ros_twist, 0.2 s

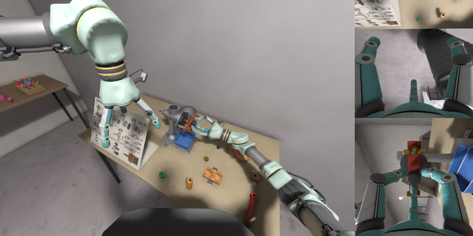R 649 -93 969, 50 87 0, -42 24 -87, 38, tips 0 -27 147, 24 13 146, -23 13 146. L 398 147 1200, 0 0 -100, 0 -100 0, 142, tips 0 82 147, 71 -41 147, -71 -41 147. Base. Camera 111 1 1469, 76 1 -65, 1 -100 0

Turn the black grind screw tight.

right_twist: {linear: {x: -0.003, y: 0.001, z: 0.000}, angular: {x: 0.00, y: 0.00, z: 0.00}}
right_gripper: {position: 0.038}
right_thumb: {thumb_x: 0.000, thumb_y: 0.000, thumb_z: 0.000}
right_index: {index_x: 0.000, index_y: 0.000, index_z: 0.000}
right_middle: {middle_x: 0.000, middle_y: 0.000, middle_z: 0.000}
left_twist: {linear: {x: 0.000, y: 0.000, z: 0.000}, angular: {x: 0.00, y: 0.00, z: 0.00}}
left_gripper: {position: 0.142}
left_thumb: {thumb_x: 0.000, thumb_y: 0.000, thumb_z: 0.000}
left_index: {index_x: 0.000, index_y: 0.000, index_z: 0.000}
left_middle: {middle_x: 0.000, middle_y: 0.000, middle_z: 0.000}
cmd_vel: {linear: {x: 0.000, y: 0.000}, angular: {z: 0.00}}
